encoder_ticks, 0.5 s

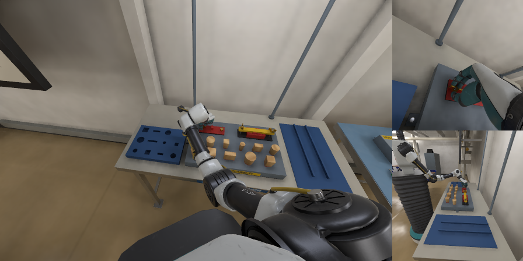R joints 29 -1 71 -28 -74 49, 583 -293 46, 2 1 -100, 69 -73 0, 11, tips 15 32 124, 25 58 126, 6 58 125, -10 43 56, -22 42 51. Torso joints 448. Base. Head -23 49. Camera 64 -33 672, 61 -25 -75, -39 -92 0
2379,2035,2856,1733,1208,2604,11,15,32,124,25,58,126,6,58,125,-10,43,56,-22,42,51,448,0,0,2048,1788,2602

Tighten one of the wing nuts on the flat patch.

2379,2035,2856,1733,1208,2603,30,15,24,124,24,69,125,6,69,125,-10,40,61,-21,40,54,448,0,0,2048,1790,2603
